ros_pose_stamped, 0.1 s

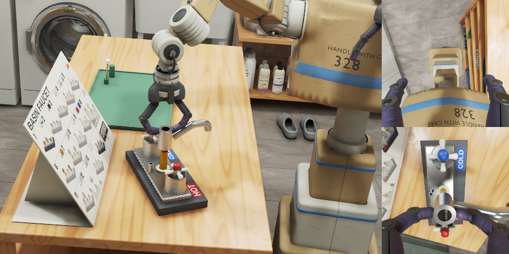R 422 -525 1010, -1 4 -100, -45 89 4, 29, tips 0 -24 130, 0 22 130. L 284 -8 1226, 0 0 -100, 0 -100 0, 126, tips 0 75 146, 0 -74 147. Base. Camera 1813 -330 1810, -87 -8 -48, -14 99 8
right_pose: {position: {x: 0.4222, y: -0.5249, z: 1.0097}, orientation: {x: -0.229, y: 0.973, z: 0.018, w: 0.000}}
right_gripper: {position: 0.0294}
right_thumb: {thumb_x: 0.0000, thumb_y: -0.0243, thumb_z: 0.1300}
right_index: {index_x: 0.0000, index_y: 0.0216, index_z: 0.1302}
left_pose: {position: {x: 0.2836, y: -0.0079, z: 1.2258}, orientation: {x: -1.000, y: 0.000, z: 0.001, w: 0.001}}
left_gripper: {position: 0.1261}
left_thumb: {thumb_x: 0.0000, thumb_y: 0.0746, thumb_z: 0.1460}
left_index: {index_x: 0.0000, index_y: -0.0740, index_z: 0.1465}
base: {forward: 0.0000, left: 0.0000, turn_left: 0.000}

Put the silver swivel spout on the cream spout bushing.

right_pose: {position: {x: 0.4226, y: -0.5242, z: 1.0088}, orientation: {x: -0.230, y: 0.973, z: 0.019, w: 0.000}}
right_gripper: {position: 0.0145}
right_thumb: {thumb_x: 0.0000, thumb_y: -0.0023, thumb_z: 0.1151}
right_index: {index_x: 0.0000, index_y: -0.0094, index_z: 0.1102}
left_pose: {position: {x: 0.2838, y: -0.0077, z: 1.2258}, orientation: {x: -1.000, y: 0.000, z: 0.001, w: 0.001}}
base: {forward: 0.0002, left: 0.0001, turn_left: 0.000}
